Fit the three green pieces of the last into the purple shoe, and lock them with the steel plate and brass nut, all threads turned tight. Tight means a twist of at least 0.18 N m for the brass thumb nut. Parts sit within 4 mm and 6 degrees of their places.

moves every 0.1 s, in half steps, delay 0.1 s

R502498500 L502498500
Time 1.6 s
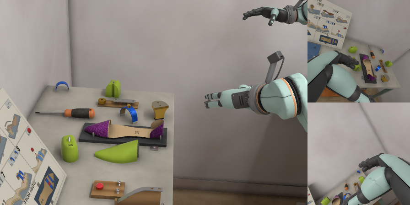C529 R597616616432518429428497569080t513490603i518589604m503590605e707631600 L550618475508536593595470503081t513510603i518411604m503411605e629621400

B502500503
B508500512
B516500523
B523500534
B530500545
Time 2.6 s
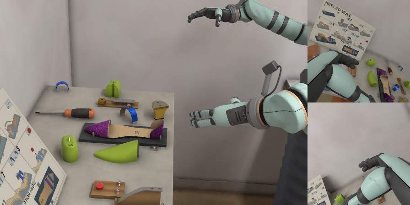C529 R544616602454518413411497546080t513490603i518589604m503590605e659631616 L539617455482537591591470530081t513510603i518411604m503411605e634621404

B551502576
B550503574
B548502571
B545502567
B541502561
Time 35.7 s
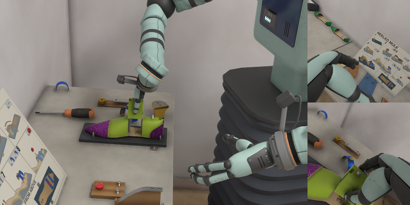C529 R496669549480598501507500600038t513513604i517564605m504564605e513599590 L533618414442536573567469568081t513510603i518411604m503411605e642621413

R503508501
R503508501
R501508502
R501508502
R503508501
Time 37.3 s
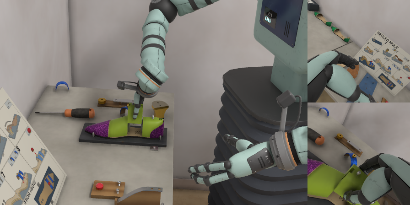C529 R496673548480598501506500600038t514513604i517564605m504564605e514603590 L533618414442536573567469568081t513510603i518411604m503411605e642621413

R502492504
R503492501499502498500
R504496498501504497500
R502502499
R503506501
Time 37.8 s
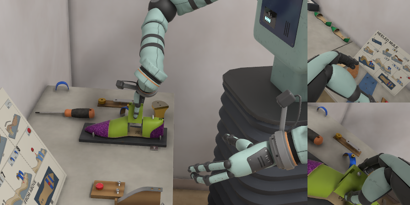C529 R496672548481598502508500600038t512513604i519564605m503564605e514602589 L533617414442536573567469568081t513510603i518411604m503411605e642621413

R503508501
R503512501
R504514503
R501496502
R501494502t503534489i498477494m501488497
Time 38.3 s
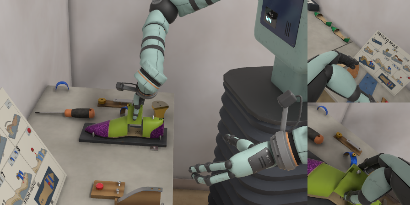C529 R496673548481598502508500600038t513513604i520564605m503564605e514603589 L533618414442536573567469568081t513510603i518411604m503411605e642621413

hold
hold
hold
hold
R503490501
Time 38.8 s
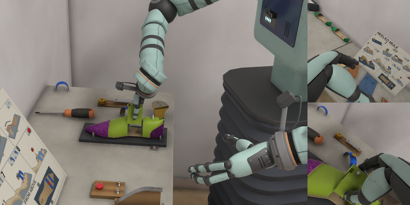C529 R496673548481598502508500600038t513513604i519564605m503564605e514603589 L533618414442536573567469568081t513510603i518411604m503411605e642621413

R503484501
R501484502
R502488504
R503492501498498501500
R503494501498496501500
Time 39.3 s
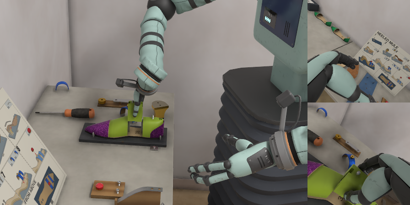C529 R496670548481598502508500600038t513513604i519564605m503564605e513601589 L533618414442536573567469568081t513510603i518411604m503411605e642621413

R503494501
hold
hold
hold
R503498501500504500500
R504498503498510501500
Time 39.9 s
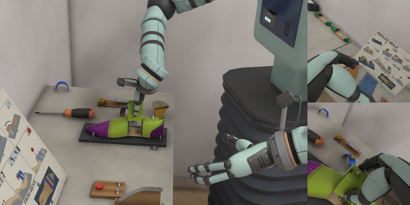C529 R496670548481598501506500600038t513513604i519564605m503564605e513600590 L533618414442536573567469568081t513510603i518411604m503411605e642621413

R502498504499510503500
R501500502
R503504501
R503506501
R501508502
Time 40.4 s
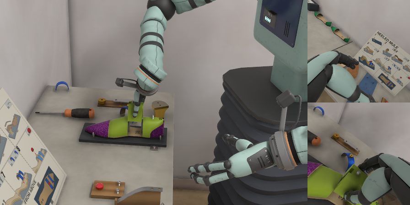C529 R496671548480598502512501599038t513513604i519564605m503564605e513601589 L533618414442536573567469568081t513510603i518411604m503411605e642621413

R502508504
R502508504
R501508502
R503508501498498501500
R504508503500496500500
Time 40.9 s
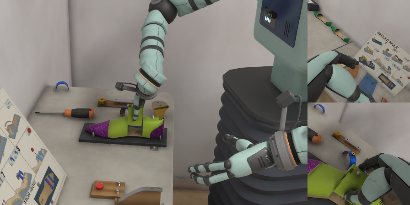C529 R496674548480598502512501599038t513513604i519564605m503564605e514603588 L533618414442536573567469568081t513510603i518411604m503411605e642621413

R502506504500494500500
R502506504500494500500
R502508504
R504508503
R504508503
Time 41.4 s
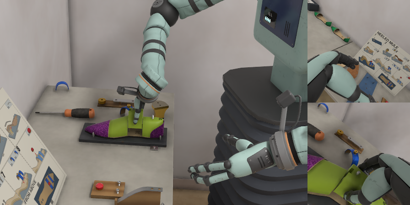C529 R496677548480598501508501600038t513513604i519564605m503564605e516606589 L533618414442536573567469568081t513510603i518411604m503411605e642621413

R502508504
R502508504
R501508502498498501500
R503508501
R504508503
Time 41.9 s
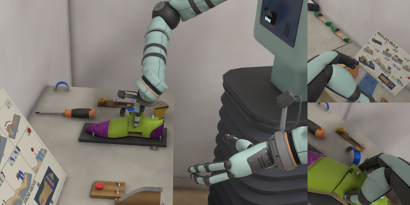C529 R496680548480598500507501600038t513513604i519564605m503564605e517608589 L533618414442536573567469568081t513510603i518411604m503411605e642621413

R504508503
R503506501
R501506502e508512498
R502506504
R504502503
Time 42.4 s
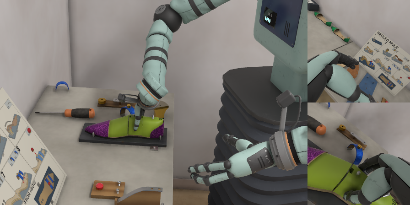C529 R497683548480598500507501600038t513513604i519564605m503564605e519610588 L533618414442536573567469568081t513510603i518411604m503411605e642621413

hold
hold
R501498502
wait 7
R501498502500498500500t502529492i499481496m500489497
R501500502t501513498i500492499m500495499
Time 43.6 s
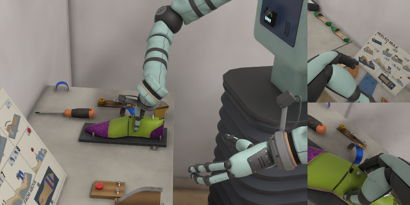C529 R497684548480598500507501600038t513513604i519564605m503564605e519611588 L533618414442536573567469568081t513510603i518411604m503411605e642621413

Rt500499500i500501500m500501500
Rt500499500i500501500
Rt500499500i500502500m500502500
R501496502t500499500i500502500m500502500
R501484502t500496500i500504500m500505500
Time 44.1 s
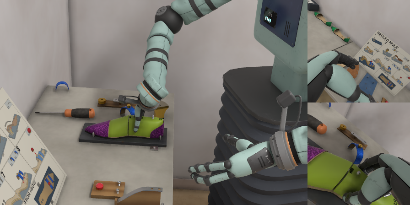C529 R497684548480598500506501600043t514510604i519567605m503566605e519611588 L533618414442536573567469568081t513510603i518411604m503411605e642621413

R501468502t499494500i499506500m500506500
R504454503500502500500t499497500i499504500m500504500
R504448503i499501500
R501456502t500502500
R501468502
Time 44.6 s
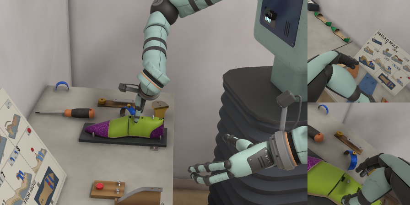C529 R497674548480598500507501600052t513506604i518572605m503571605e515604590 L533618414442536573567469568081t513510603i518411604m503411605e642621413

R501480502
hold
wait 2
Ri500501500m500499500
R501498502t500496501i499505501m500491498
Rt500489500i497512500m501473482
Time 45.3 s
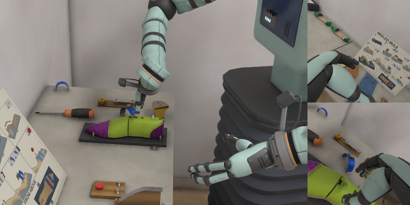C529 R497671548480598501507501600051t513507605i518571606m503571605e514601590 L533618414442536573567469568081t513510603i518411604m503411605e642621413

Rt500485499i496515498m501468467
Rt500486498i496512497m501477462
Ri498507498m501490474
Ri499503499m501497491
Ri499501500m501499496
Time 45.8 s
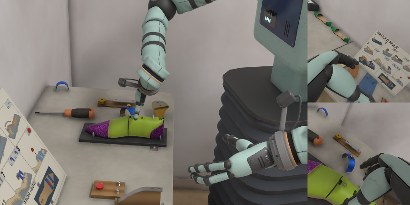C529 R497671548480598501507501600059t513490603i514588604m505537565e514601590 L533618414442536573567469568081t513510603i518411604m503411605e642621413

Rm500500498
hold
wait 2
R499494507497512499500t500507501i500493501
R498492517495526498500t500510499i500487495
R496490527492540497500t500514493i500484489
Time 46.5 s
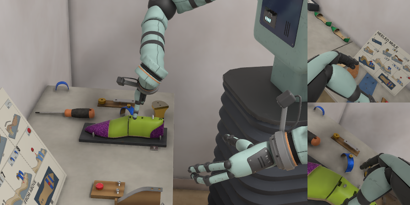C529 R497670549480598501514502599055t513493604i513585605m505537563e514601591 L533618414442536573567469568081t513510603i518411604m503411605e642621413

R492488533489554497500t500513487i500487487
R491492539488562495500t500511488i501490491
R492496540488568495500t500511492i501490496e510494537
R490498541489570497500t500510497i500497499e516498539
R491500543489570497500t500504499i500496500
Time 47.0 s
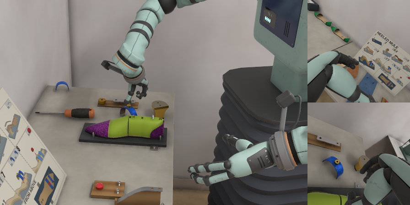C529 R494669559484599501565510575025t513512591i514564591m505537563e514597599 L533618414442536573567469568081t513510603i518411604m503411605e642621413

R491500543489568497500t500503499
R492504540489568497500t500502500
R492506540491570496500
R492506542491570496500t500502500i501495499m500500499
R492506540491568496500t500499500i500499500
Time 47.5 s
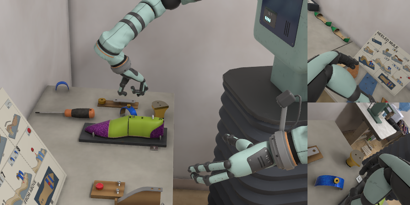C529 R491671570488599501598511516019t513517591i514561591m505537563e519596609 L533618414442536573567469568081t513510603i518411604m503411605e642621413

R490506541493568495500t500502499i500497499
R490506541494570497500t501500500i500502501
R492506540494570497500
R492506540494568497500t500499500
R492508540495568496500i500501500
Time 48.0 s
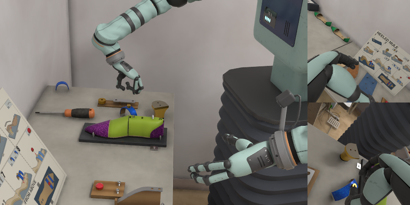C529 R488674582493600500587506450018t514518590i514560592m505537562e526597619 L533617414442536573567469568081t513510603i518411604m503411605e642621413

R492510540495570496500
R492512540496570497500
R492514540498570496500
R492516540498568496500
R492518536499562498500
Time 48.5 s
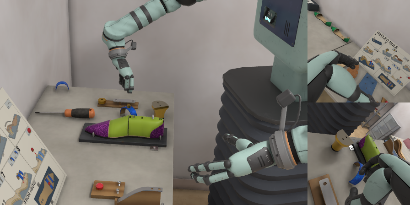C529 R485678593498600501536501407018t514517590i514561592m505537562e535598627 L533617414442536573567469568081t513510603i518411604m503411605e642621413

R494520532499556498500e525500518
R496516522499542498500
R497510515500526500500
R499504507500514500500
hold
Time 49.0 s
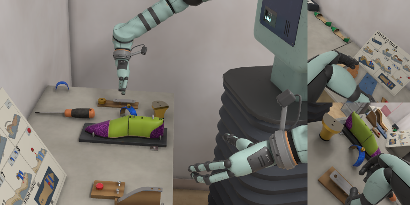C529 R484683600500600500495500400018t514517590i514561592m505537562e541599631 L533617414442536573567470568081t513510603i518411604m503411605e642621413

hold
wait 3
R501496497
hold
hold
hold
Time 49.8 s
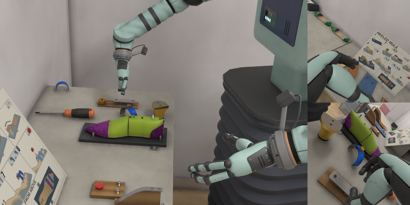C529 R484682599500600500494500400018t514517590i514561592m505537562e541599631 L533617414442536573567470568081t513510603i518411604m503411605e642621413

R502512499
R504526498
R504528498
R502524499t500502500i500497500
R502522499t501505500i501495500
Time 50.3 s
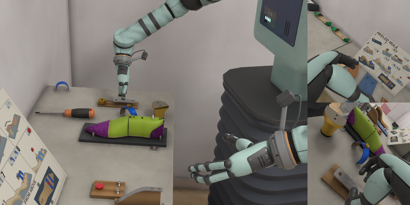C529 R484688599500600500495500400018t514517590i514561592m505537562e541602629 L533617414442536573567470568081t513510603i518411604m503411605e642621413

R502518499
R500508500i501495500
R500500500t500502500i500495500
Rt500502500i500495500
Rt500502500i500495500
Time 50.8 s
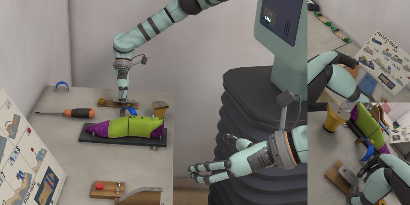C529 R484692599500600500495500400009t514523590i515554592m505536562e540605626 L533617414442536573567470568081t513510603i518411604m503411605e642621413

Rt500503500i500495500
Rt500499500i500499499
Rt500502499i500497498
Rt500504498i501496497m500500497
hold
Rt501505498i501494498
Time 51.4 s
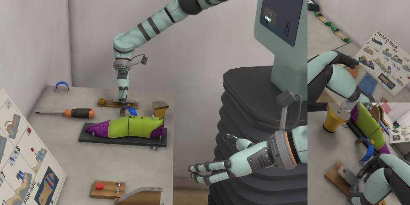C529 R484692599500600500495500400008t514523591i515552592m505536561e540605626 L533617414442536573567470568081t513510603i518411604m503411605e642621413

R502498499m500500497
hold
R502494499t500504498m500500497
R500478500
R502460499m500500498
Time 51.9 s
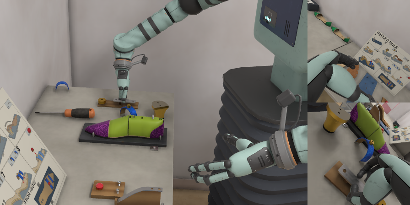C529 R484691599500600500495500400007t515524591i515552592m505537557e541605627 L533617414442536573567470568081t513510603i518411604m503411605e642621413

R504446491
R509438478i501494497m500500498
R516438449e503452528
R526446419e498458519
R532458400m500501499e492472506
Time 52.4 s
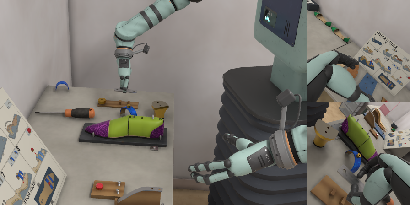C529 R486678593500600501494501400007t515524591i515552592m505537554e542595634 L533617414442536573567470568081t513510603i518411604m503411605e642621413

R533464389e484484495
R537470384e476490488
R536474387
R533484398
R527496412
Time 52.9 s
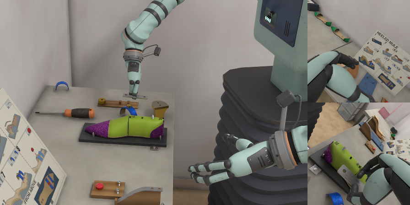C529 R495669563500600501494501400008t515524591i515552592m505537553e537590632 L533617414442536573567469568081t513510603i518411604m503411605e642621413

R521504435
R513506460
R508504480498502501500
hold
hold
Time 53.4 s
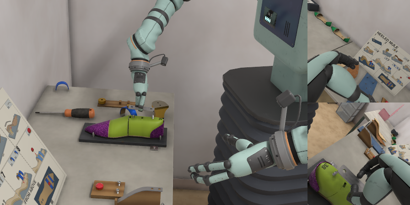C529 R500670547500600500494500400008t515524591i515552592m505537553e532594626 L533618414442536573567469568081t513510603i518411604m503411605e642621413

hold
hold
hold
R499498503
hold
hold
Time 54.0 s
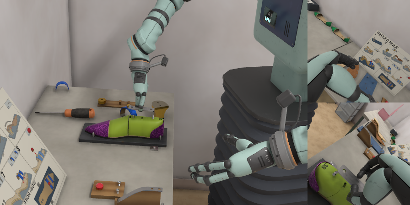C529 R499670547500600500494500400008t515524591i515552592m505537553e532594626 L533617414442536573567469568081t513510603i518411604m503411605e642621413

hold
R507508501500498500500
R512518501499496498500
R509516500
R504510498
R500508500
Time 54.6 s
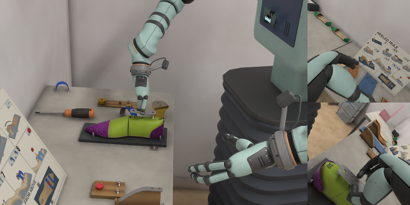C529 R501673547501600500495500400008t515524591i515552592m505537553e533596626 L533617414442536573567469568081t513510603i518411604m503411605e642621413

R501508502
R503508501
R502508499
R500508500
R501508502
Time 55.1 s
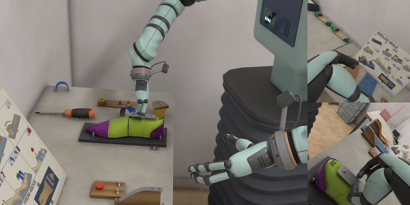C529 R501676547501600500495500400008t515524591i515552592m505537553e533598625 L533617414442536573567469568081t513510603i518411604m503411605e642621413

R501504502
hold
hold
Rt500502499i501497498
R501498502500498500500t501500500i500499500
Rt500499500i500501500
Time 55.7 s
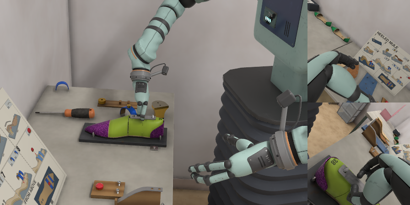C529 R501678547500600500495500400008t515524591i515552592m505537553e533599625 L533617414442536573567469568081t513510603i518411604m503411605e642621413

Rt500498500i500502500
Rt499497500i499503500
Rt499496500i499504500
Rt499493500i499508499m500499504
Rt499496500m500499506
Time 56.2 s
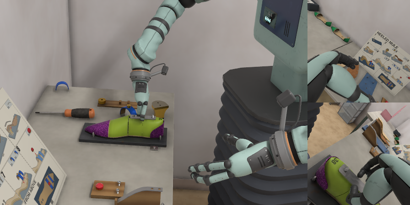C529 R501678547501600500496500400012t514521591i514555592m505537553e533599625 L533617414442536573567469568081t513510603i518411604m503411605e642621413

Rt500498500m500499506
R500494500m500500505
R499478503m500500504
R494462510501502502500t500497500i500503500
R478460532500510500500t499495500i499505500
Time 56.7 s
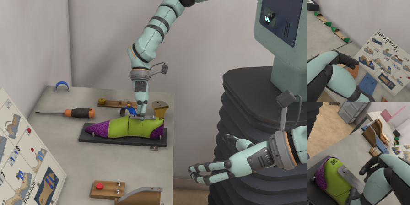C529 R501676548500600500496500400019t514517591i514562591m505536561e533598625 L533617414442536573567469568081t513510603i518411604m503411605e642621413

R461466556500516500500
R446486578500524500500
R432504591500528500500i500501500
R426514597500530500500
R427520598500530500500
